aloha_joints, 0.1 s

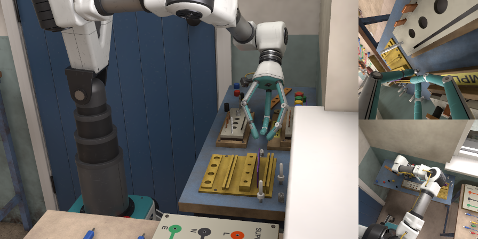R joints 105 17 -123 100 87 -105 53, 573 -212 33, -2 -72 -69, 88 32 -36, 19, tips 0 -17 199, -11 -7 188, -15 9 200. Torso joints 281. Base. Camera 668 -1287 569, -25 88 -41, 97 25 -7
[1.825, 0.298, -2.140, 1.750, 1.525, -1.832, 0.919, 0.11, 0.000, -0.017, 0.199, -0.011, -0.007, 0.188, -0.015, 0.009, 0.200, 0.281, 0.000, 0.000, 0.000]

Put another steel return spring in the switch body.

[1.825, 0.298, -2.140, 1.750, 1.525, -1.831, 0.919, 0.13, 0.000, -0.017, 0.199, -0.016, -0.010, 0.180, -0.015, 0.008, 0.200, 0.281, 0.000, 0.000, 0.000]
